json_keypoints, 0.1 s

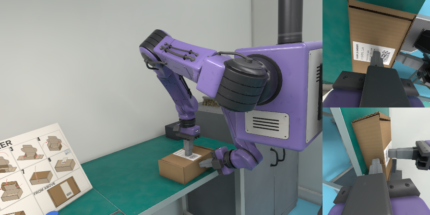R 374 -7 50, 93 1 -37, 37 0 93, 0. L 450 -7 81, 4 0 -100, -100 -1 -4, 0. Base. Camera -206 752 504, 71 -67 -21, -70 -71 -9
{"right": {"points": [262.7, -8.6, 94.5, 370.4, -6.8, 40.7, 377.8, -6.8, 59.3]}, "left": {"points": [444.9, -6.9, 200.9, 440.2, -7.0, 80.5, 460.2, -6.9, 81.4]}, "base": [0.0, 0.0, 0.000]}

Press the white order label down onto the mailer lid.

{"right": {"points": [263.5, -8.6, 94.4, 371.2, -6.8, 40.4, 378.7, -6.8, 59.2]}, "left": {"points": [417.4, -7.0, 196.8, 411.3, -7.2, 76.5, 431.3, -7.0, 77.2]}, "base": [-0.1, 0.0, 0.000]}
